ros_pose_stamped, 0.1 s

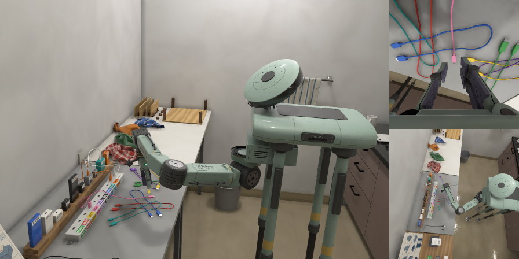R 673 -89 901, -13 -7 -99, 44 -90 0, 29. Base. Camera 281 1556 1734, 10 -94 -31, -99 -12 4
pose: {position: {x: 0.6733, y: -0.0887, z: 0.9008}, orientation: {x: 0.971, y: 0.228, z: -0.073, w: 0.017}}
gripper: {position: 0.0288}
base: {forward: 0.0000, left: 0.0000, turn_left: 0.000}

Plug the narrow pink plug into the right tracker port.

pose: {position: {x: 0.6750, y: -0.0902, z: 0.8618}, orientation: {x: 0.981, y: 0.181, z: -0.069, w: 0.012}}
gripper: {position: 0.0300}
